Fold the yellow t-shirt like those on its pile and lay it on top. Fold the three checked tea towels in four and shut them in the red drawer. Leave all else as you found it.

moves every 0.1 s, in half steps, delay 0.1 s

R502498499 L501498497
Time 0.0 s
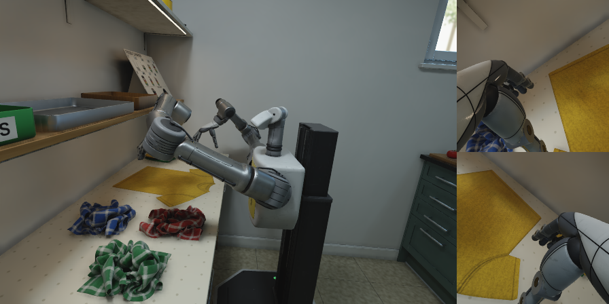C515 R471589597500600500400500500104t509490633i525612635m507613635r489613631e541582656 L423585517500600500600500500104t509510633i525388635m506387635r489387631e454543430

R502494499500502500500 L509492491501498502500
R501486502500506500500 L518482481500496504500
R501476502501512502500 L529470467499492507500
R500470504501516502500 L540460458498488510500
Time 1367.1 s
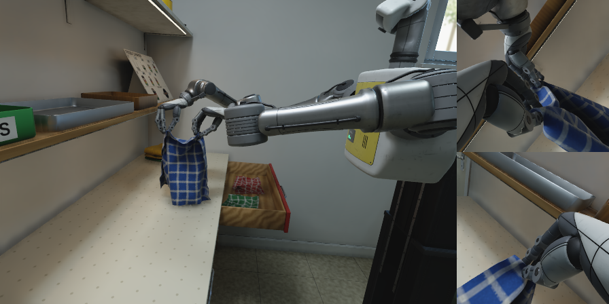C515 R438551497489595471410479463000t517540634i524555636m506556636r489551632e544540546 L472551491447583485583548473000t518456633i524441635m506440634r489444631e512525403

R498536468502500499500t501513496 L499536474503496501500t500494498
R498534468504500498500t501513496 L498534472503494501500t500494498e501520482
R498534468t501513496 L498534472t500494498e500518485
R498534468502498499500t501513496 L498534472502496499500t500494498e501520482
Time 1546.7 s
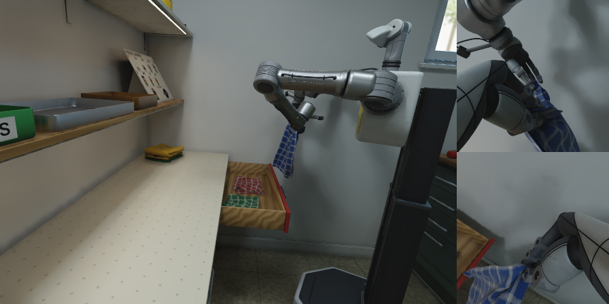C515 R602554652499599483504517598000t516536634i525551635m507553636r488552631e683489671 L602554609505583555492556417000t517460635i526448635m507447637r489449631e537493506

Rt501512496 Lt503477491
Rt501512496 Lt503477491
Rt501512496 Lt503477491
Rt501512496 Lt503477491
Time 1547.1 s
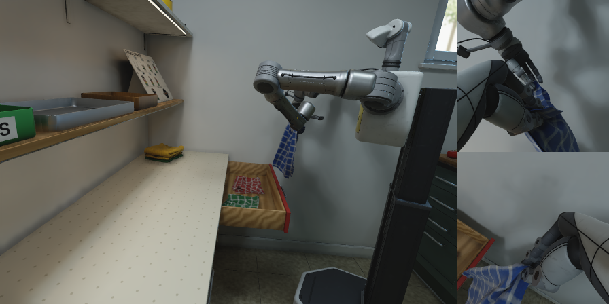C515 R602554652499599483504517598000t516536634i525551635m507553636r488552631e683489671 L602554609505583555492556417000t517460635i526448635m507447637r489449631e537493506

Rt501512497 Lt503477491
Rt501512497 Lt503477491
Rt501512497 Lt503477491
Rt501512496 Lt503477491
R506498499499500498500t501512496 L505498498502498499500t503477491
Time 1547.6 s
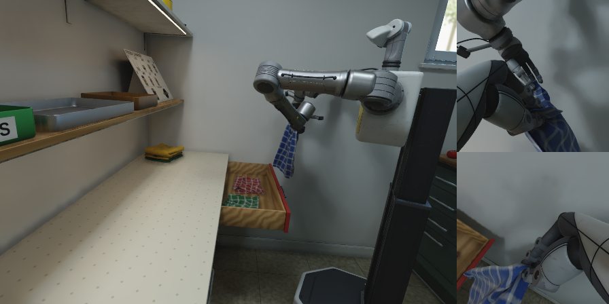C515 R602554652499599483504517598000t516536634i525551635m507553636r488552631e683489671 L602554609505583555492556417000t517460635i526448635m507447637r489449631e537493506

R513498500500500496500t501512496 L513498499t503477491
R519498502499500494500t501512496 L521500502501500497500t503477491
R521498503500500491500t501512497 L524500504500500496500t503477491
R521500503499500489500t501512497 L521502503500500496500t503477491
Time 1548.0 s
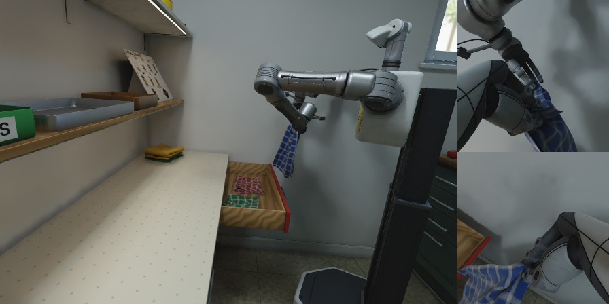C515 R605554653503598482504517598000t516536634i525551635m507553636r488552631e685488670 L605555609507583556494556418000t517460635i526448635m507447637r489449631e538494508

R519502502499502487500t501512497 L519502502500500496500t503477491e504508514
R512506501499502489500t501512496 L513506500500500496500t503477491e503508512
R506510499t501512496 L509510500t503477491
R504518500501500497500t501512496 L506518499t503477491
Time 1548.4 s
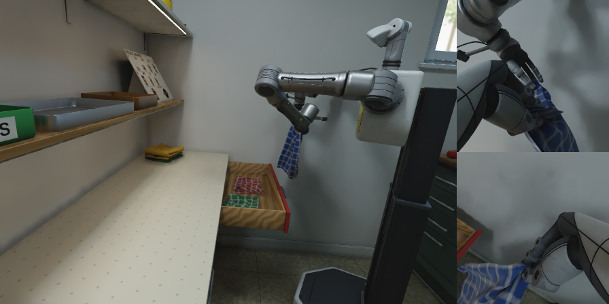C515 R609556654511598482506518598000t516536634i525551635m507553636r488552631e684487670 L609556611509583556496556417000t517460635i526448635m507447637r489449631e539496511

R504524500t501512496 L505524498t503477491
R504528498t501512497 L504528498t503477491
R502530499t501512497 L502530499t503477491
R502528499t501512497 L502528499t503477491e503528501
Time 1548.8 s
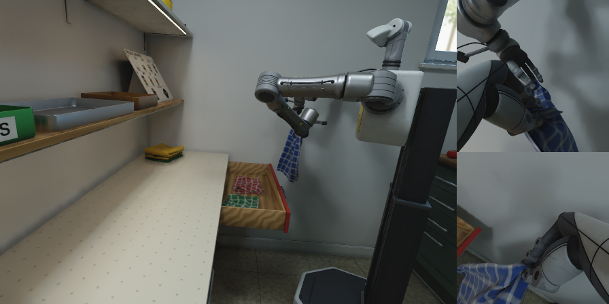C515 R610561654511598482507517598000t516536634i525551635m507553636r488552631e684490671 L609562611509583556496556417000t517460635i526448635m507447637r489449631e539502511

R502524499t501512496 L499526498t503477491e503522501
R499524498501500502500t501512496 L497524499t503477491e502522499
R495524498t501512496e492510501 L497524499t503477491e500524496
R493522499501500502500t501512496 L493524499t503477491e503526497
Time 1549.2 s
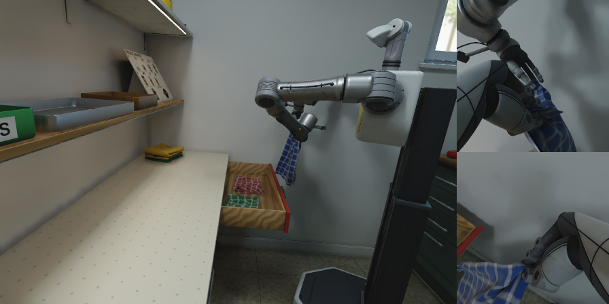C515 R609568655511598482506517598000t516536634i525551635m507553636r488552631e683494671 L609568612509583556496556417000t517460635i526448635m507447637r489449631e540507511

R491522500t501512497 L491522500t503477491e502524495
R491524500501500502500t501512497 L489522501t503477491e500524491
R489522501t501512497 L488524499t503477491e499524489
R488518499t501512496 L488520499t503477491e500522491
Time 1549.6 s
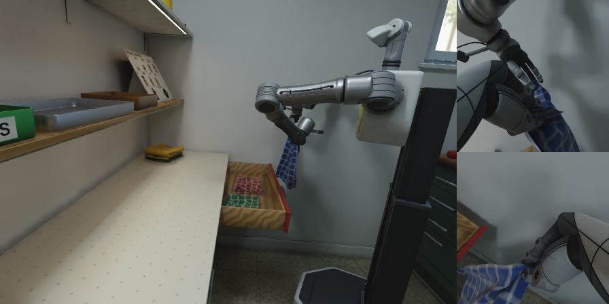C515 R607573656510598482506517598000t516536634i525551635m507553636r488552631e681496671 L607573612509582556496556417000t517460635i526448635m507447637r489449631e540512510

R488516499501500502500t501512496 L490518498t503477491e501520493
R491512500t501512496 L490512498t503477491e499510494
R495508498t501512496 L493508499t503477491
R497504497t501512497 Lt503477491
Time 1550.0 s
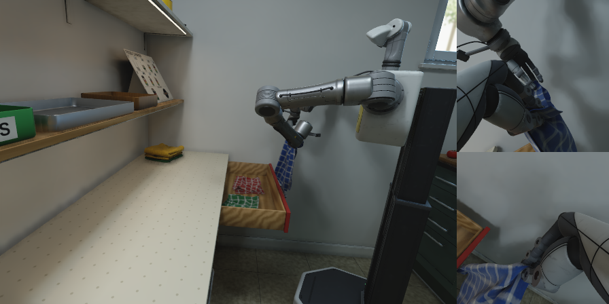C515 R604577656510598482506517598000t516536634i525551635m507553636r488552631e679499671 L604577612509582556496556417000t517460635i526448635m507447637r489449631e540516508

Rt501512497 L501500497t503477491
Rt501512497 Lt503477491
Rt501512496 L500498496t503477491
Rt501512496 Lt503477491
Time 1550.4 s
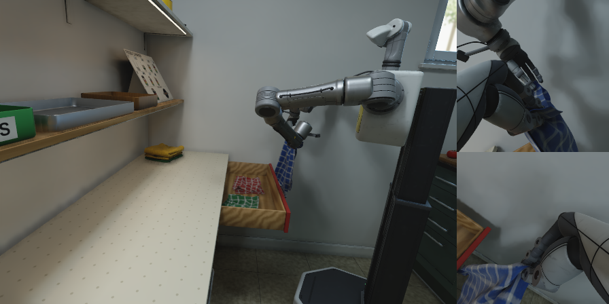C515 R604577656510598482506517598000t516536634i525551635m507553636r488552631e678500671 L604578613509582556496556417000t517460635i526448635m507447637r489449631e540517508

Rt501512496 Lt503477491
Rt501512496 Lt503477491
Rt501512497 Lt503477491
Rt501512497 Lt503477491
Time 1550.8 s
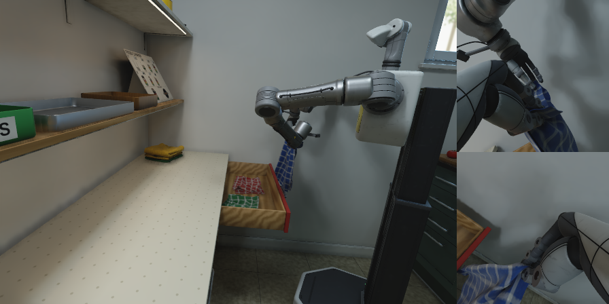C515 R604577656510598483506517598000t516536634i525551635m507553636r488552631e678500671 L604578612509583556496556417000t517460635i526448635m507447637r489449631e540517508

Rt501512497 L501498497t503477491
R496500495t501512496 L497500497t503477491
R489502496t501512496 L489502496t503477491
R482504495t501512496 L480504494t503477491
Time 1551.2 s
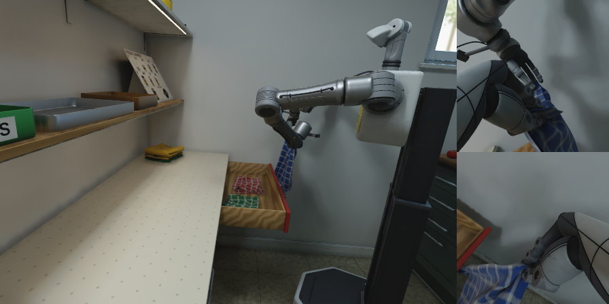C515 R603578656510598482506517598000t516536634i525551635m507553636r488552631e678500671 L603578612509583556495556417000t517460635i526448635m507447637r489449631e540517508

R477506493t501512496 L475506494t503477491
R473508493t501512497 L473508493t503477491
R471510494t501512497 L470510492t503477491e495510478
R471510494t501512497 L470510492t503477491e494510476
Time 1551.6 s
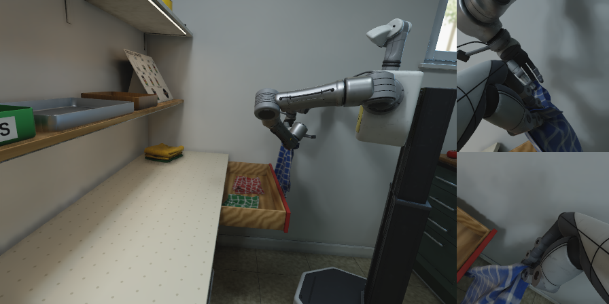C515 R598580655510598482506517598000t516536634i525551635m507553636r488552631e673503671 L598580612509583556496556417000t517460635i526448635m507447637r489449631e538519503

R471508494501498502500t501512496 L470508492t503477491e496514476
R470506492t501512496 L470508492t503477491e496512476
R469506490t501512496 L470508492t503477491
R470506492t501512496 L470506492t503477491
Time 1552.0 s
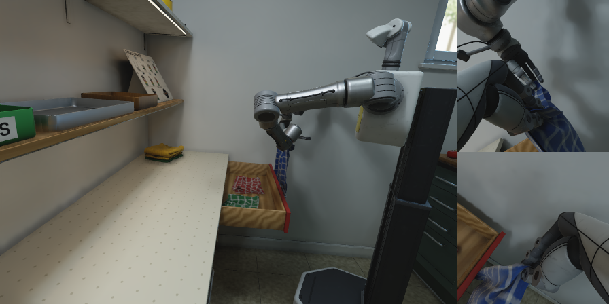C515 R591582654509598483505517598000t516536634i525551635m507553636r488552631e666506670 L591582610509583556496556417000t517460635i526448635m507447637r489449631e537520498

R470506492t501512497 L469506490t503477491
R470506492t501512497 L469506490t503477491
R469506490t501512497 L469506490t503477491
R469506490t501512496 L469504490t503477491
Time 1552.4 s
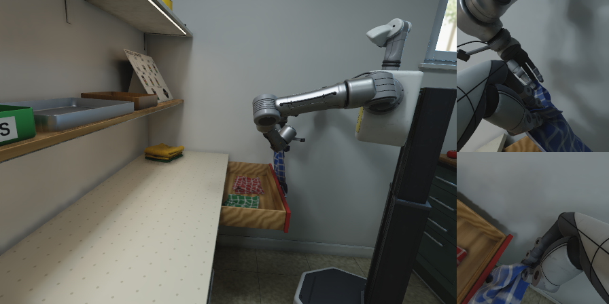C515 R584584653510598483505517598000t516536634i525551635m507553636r488552631e660509668 L584584609509583556495556417000t517460635i526448635m507447637r489449631e536523492

R469504490t501512496 L469506490t503477491e499516474
R469504490t501512496 L469506490t503477491
R470504492t501512496 L469504490t503477491
R469504490t501512497 L470502492t503477491
